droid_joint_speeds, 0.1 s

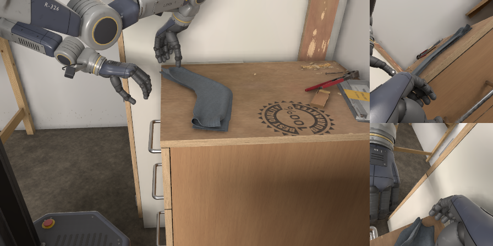R joints -48 69 15 25 17 -91 -86, 418 253 220, 6 -8 -99, -63 77 -10, 66, tips 15 6 124, 21 87 125, 4 87 126, -13 88 122, -28 89 109. L joints -19 -50 5 120 -22 -5 27, 323 164 140, 47 -9 -88, -86 17 -48, 30, tips 15 -24 124, 21 -70 125, 4 -69 125, -13 -70 122, -27 -72 109. Torso joints 569. Base. Camera 411 -671 561, 5 85 -53, 100 -6 0

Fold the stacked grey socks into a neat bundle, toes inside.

[0.00, -0.07, 0.00, -0.03, 0.01, 0.10, -0.04, 0.42, 0.000, 0.000, 0.000, 0.000, -0.012, 0.000, 0.000, 0.000, 0.000, 0.000, 0.000, 0.000, 0.000, 0.000, 0.000, 0.00, 0.00, 0.00, 0.00, 0.00, 0.00, 0.00, 0.68, 0.000, 0.000, 0.000, 0.000, 0.000, 0.000, 0.000, 0.000, 0.000, 0.000, 0.000, 0.000, 0.000, 0.000, 0.000, 0.000, 0.000, 0.000, 0.00]
